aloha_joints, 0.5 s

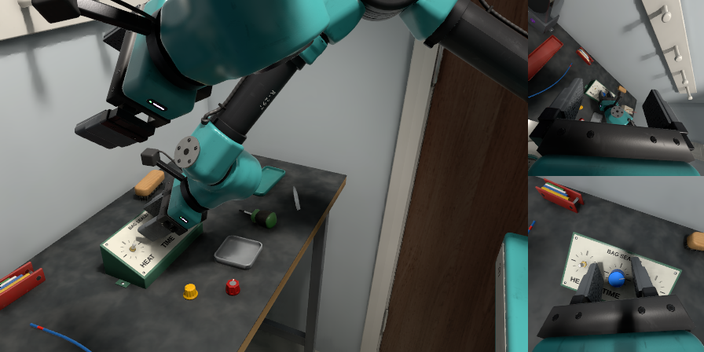R joints -21 60 91 41 -23 114, 745 32 73, 76 23 -61, 43 -88 20, 46. L joints -7 8 112 83 -9 123, 592 236 407, 88 -11 -47, 23 -75 62, 94. Camera 286 554 542, 36 -80 -49, -91 -42 1
[-0.117, 0.134, 1.961, 1.456, -0.158, 2.151, 1.00, -0.363, 1.044, 1.581, 0.716, -0.406, 1.998, 0.48]

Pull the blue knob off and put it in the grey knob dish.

[-0.118, 0.134, 1.961, 1.456, -0.159, 2.151, 1.00, -0.365, 1.042, 1.584, 0.716, -0.408, 2.000, 0.01]
